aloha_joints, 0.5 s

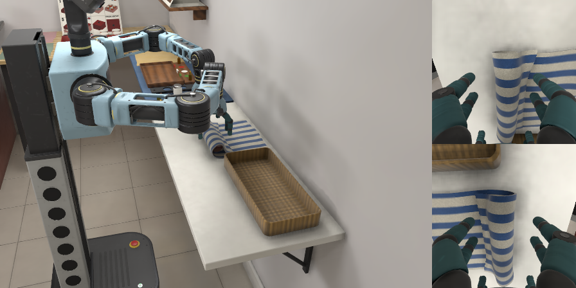R joints 89 29 -89 98 -91 91 70, 461 -71 79, 0 0 -100, -100 1 0, 92, tips 18 -54 131, 19 54 131, -19 54 131, -19 -54 131. L joints 94 30 -94 100 -87 88 69, 458 74 80, 0 0 -100, 100 0 0, 91, tips 18 54 131, 19 -54 131, -19 -54 131, -19 54 131. Torso joints 630. Base. Camera 131 -1238 730, 24 83 -50, 96 -27 1
[1.636, 0.521, -1.636, 1.738, -1.525, 1.528, 1.211, 0.82, 0.018, 0.054, 0.131, 0.019, -0.054, 0.131, -0.019, -0.054, 0.131, -0.019, 0.054, 0.131, 1.562, 0.510, -1.554, 1.719, -1.582, 1.585, 1.217, 0.82, 0.018, -0.054, 0.131, 0.019, 0.054, 0.131, -0.019, 0.054, 0.131, -0.019, -0.054, 0.131, 0.630, 0.000, 0.000, 0.000]

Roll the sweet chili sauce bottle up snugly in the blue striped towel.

[1.545, 0.501, -1.697, 1.694, -1.616, 1.435, 1.194, 0.53, 0.018, 0.037, 0.131, 0.019, -0.037, 0.131, -0.019, -0.038, 0.131, -0.019, 0.039, 0.131, 1.474, 0.497, -1.615, 1.683, -1.671, 1.491, 1.201, 0.56, 0.018, -0.039, 0.131, 0.019, 0.039, 0.132, -0.019, 0.037, 0.131, -0.019, -0.038, 0.132, 0.630, 0.000, 0.000, 0.000]
